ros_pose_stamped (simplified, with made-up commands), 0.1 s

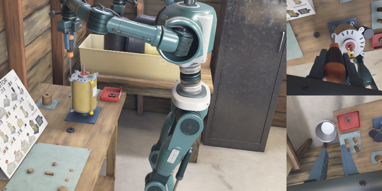R 374 -311 384, 0 -1 -100, 0 100 -1, 25. L 533 48 373, -1 0 -100, -43 -90 1, 29. Base. Camera 61 1607 921, 7 -90 -43, -99 -11 7
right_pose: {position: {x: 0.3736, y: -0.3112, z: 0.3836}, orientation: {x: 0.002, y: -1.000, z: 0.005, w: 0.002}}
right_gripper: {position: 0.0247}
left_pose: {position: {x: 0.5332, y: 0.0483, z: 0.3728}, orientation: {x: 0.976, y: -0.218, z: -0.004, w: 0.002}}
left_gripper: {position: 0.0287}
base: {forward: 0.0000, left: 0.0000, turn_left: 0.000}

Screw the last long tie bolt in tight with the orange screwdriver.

right_pose: {position: {x: 0.3735, y: -0.3113, z: 0.3837}, orientation: {x: 0.002, y: -1.000, z: 0.005, w: 0.002}}
left_pose: {position: {x: 0.5328, y: 0.0489, z: 0.3789}, orientation: {x: 0.998, y: -0.064, z: 0.000, w: 0.003}}
left_gripper: {position: 0.0007}
base: {forward: 0.0000, left: 0.0001, turn_left: 0.000}
